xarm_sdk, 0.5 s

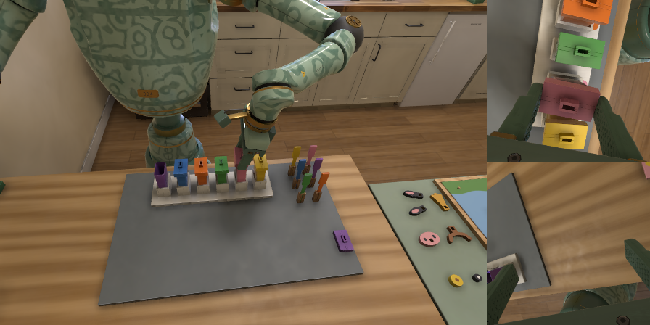R 427 -278 246, 30 37 -88, 0 -92 -39, 110. L 362 272 146, -12 -25 -96, -99 -6 14, 53. Base. Camera 850 251 626, -69 4 -72, 1 100 4
right.set_servo_cartesian([427.1, -277.9, 245.5, -155.9, -15.8, -7.1])
right.set_gripper_position(850)
left.set_servo_cartesian([361.8, 271.7, 146.1, 171.8, -13.9, -84.6])
left.set_gripper_position(406)
base.move(0.0, 0.0, 0.0)

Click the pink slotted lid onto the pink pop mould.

right.set_servo_cartesian([427.1, -278.2, 245.5, -155.9, -15.8, -7.1])
left.set_servo_cartesian([357.9, 272.3, 141.0, 171.6, -14.3, -84.1])
left.set_gripper_position(359)
